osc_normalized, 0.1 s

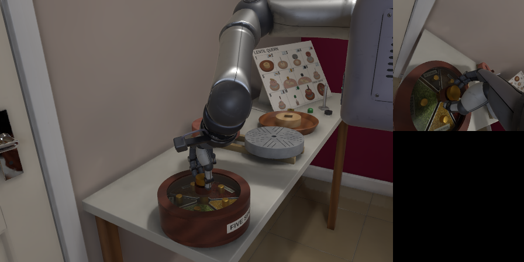R 355 96 97, 0 0 -100, 82 -57 0, 42, tips 13 11 104, 20 66 105, 5 66 105, -8 34 54. Base. Camera 30 567 418, 54 -76 -36, -83 -56 -5

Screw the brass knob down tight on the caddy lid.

[0.002, -0.001, 0.053, 0.000, 0.000, 0.000, -0.70, 0.000, -0.024, 0.000, 0.000, 0.024, 0.000, 0.000, 0.022, 0.000, 0.000, 0.000, 0.000, 0.000, 0.000, 0.000]
